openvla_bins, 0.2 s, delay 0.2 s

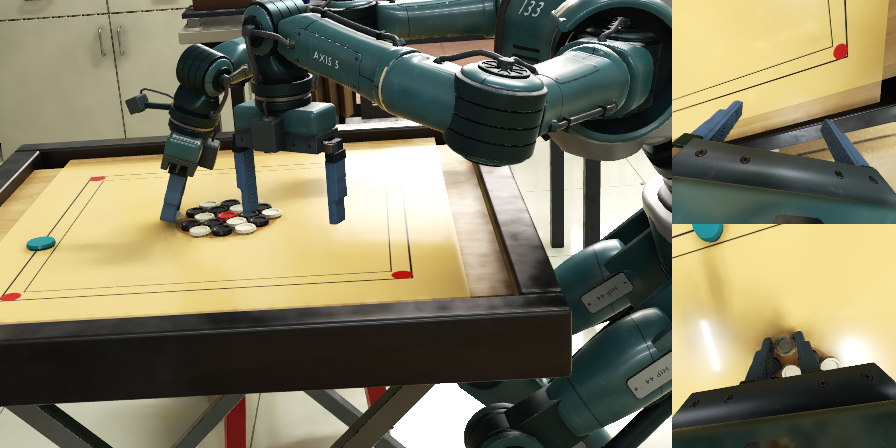R -237 -22 1607, -27 90 33, 2 -34 94, 30. L -50 -20 1296, 7 94 33, 85 12 -51, 110. Base. Camera 527, -7 -94 -34

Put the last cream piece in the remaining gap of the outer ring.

128 128 128 128 128 128 90 128 128 128 128 128 128 255 128 128 128
